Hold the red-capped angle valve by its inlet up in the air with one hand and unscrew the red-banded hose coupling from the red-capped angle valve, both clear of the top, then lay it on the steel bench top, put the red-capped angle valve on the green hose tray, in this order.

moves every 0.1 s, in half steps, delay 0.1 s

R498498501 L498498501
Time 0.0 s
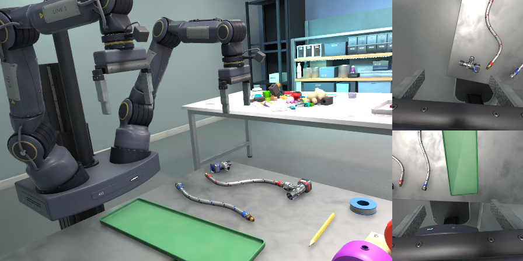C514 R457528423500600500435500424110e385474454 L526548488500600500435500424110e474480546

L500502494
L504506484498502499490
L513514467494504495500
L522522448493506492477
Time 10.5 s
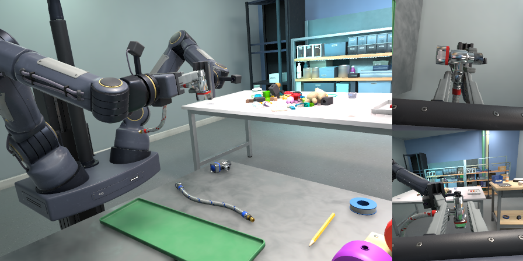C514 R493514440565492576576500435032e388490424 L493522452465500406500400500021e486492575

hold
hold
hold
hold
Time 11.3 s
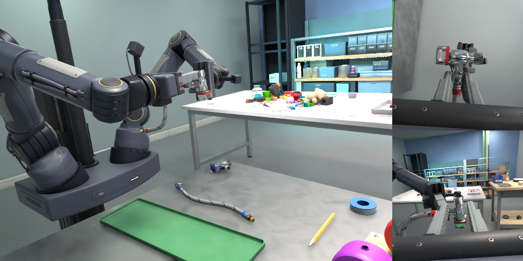C514 R493514440565492576576500435032e388490424 L493522452465500406500400500021e486492575

R511496518
R523494531
R531494537e524498512
R529496535
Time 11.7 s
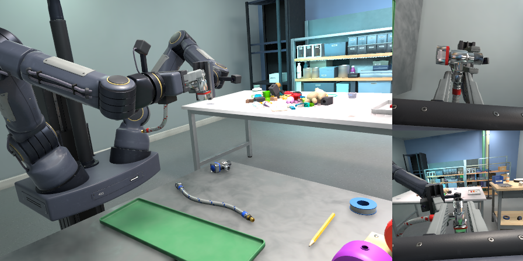C514 R498514445564492576576500435032e391490425 L493522452465500406500400500021e486492575

R520496527
R509496516
R503498510
hold
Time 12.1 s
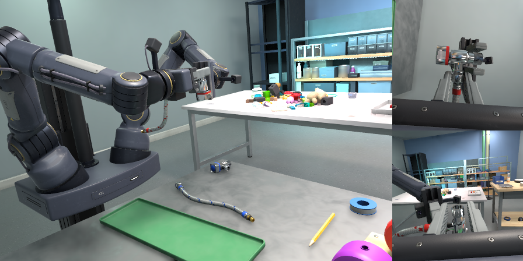C514 R501513449565492576576500435032e393490426 L493522452465500406500400500021e486492575

R498498501
R498498501500500500468
hold
hold
hold
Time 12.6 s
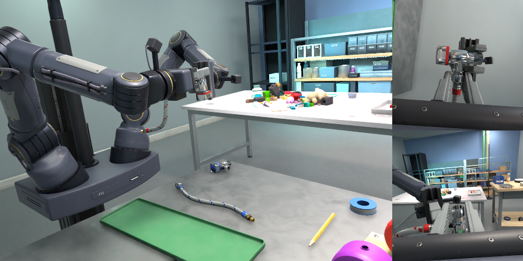C514 R501513449565492576576500435020e393490426 L493522453465500406500400500021e486492575

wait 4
R496498499503500497500 L498496501495500504500
R495498497508500493500 L498496501490500509500
R493500496517500487500 L498496501482500516500
R492500494524500481500 L499496502473500522500
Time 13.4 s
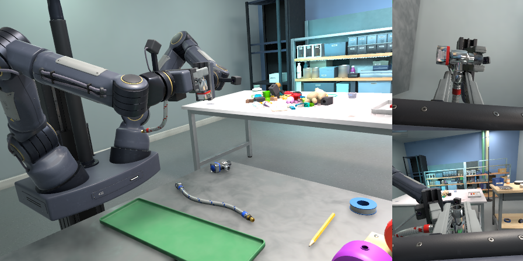C514 R501513449564487575576500435020e393492424 L493521453465494406504400504021e489495575

R490500493530500475500 L499496502465500529500
R489500491535500471500 L497496503461500532500
R489502491537500469500 L496494501459500533500
R489502491537500469500 L496494501458500535500
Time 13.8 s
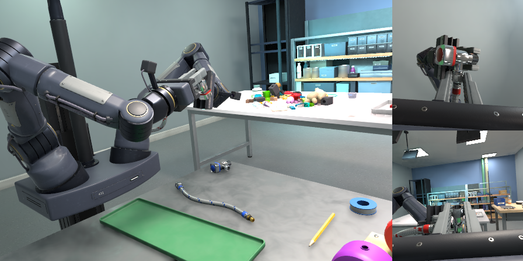C514 R499513447559459569576501435020e397501417 L493521453470465411524407528019e503512576

R491504492533500472500 L498494499461500532500
R492504494528500475500 L498494499468500526500
R493502496520500482500 L496494499478502517500
R494502500511502488500 L496494499485502513500
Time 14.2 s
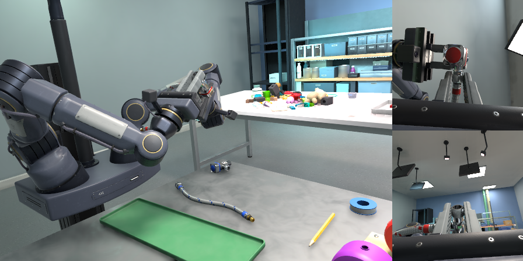C514 R498514445549434557576501435020e403512412 L494521453480439423542424550019e512531571

R496502501505502494500
R499502502501500498500
hold
hold
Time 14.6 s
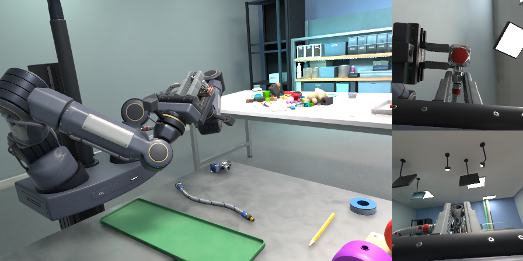C514 R498514445547430554576501435020e403513411 L494521453483435426545428553019e513533570

hold
hold
L493496498499500498512
hold
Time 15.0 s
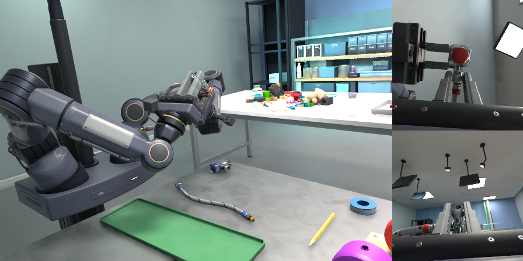C514 R498514445547430554576501435020e403513411 L494521453483435426545428553019e513533570

hold
R496498501
L498498501502500499500
R499496502495500504500 L498500501507500496500
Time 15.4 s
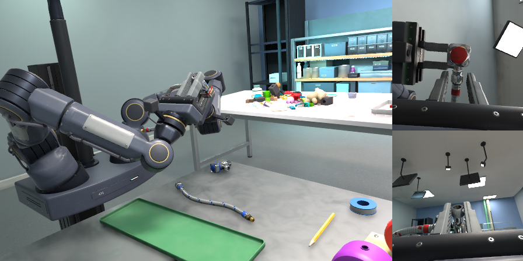C514 R498514445547431555576500435020e403513411 L493520453482435426545428553031e513533570

R501496504488500510500 L496500501514500490500
R502492508475500520500 L496502501525502478500
R503492510465500531500 L496502501535502469500
R506492513455500538500 L496502501545500462500
